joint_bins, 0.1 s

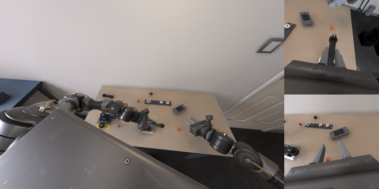R joints 35 49 -71 121 -11 -37 -120, 485 -135 111, 60 56 -57, 69 -73 1, 43. L joints 30 45 -72 123 -24 -27 -133, 370 61 78, 27 -75 -60, -94 -34 -1, 20. Torso joints 815. Head 25 52. Camera 118 32 705, 56 27 -78, 43 -90 0

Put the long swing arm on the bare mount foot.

128 128 128 128 128 128 128 99 127 128 128 127 129 129 126 26 128 128 128
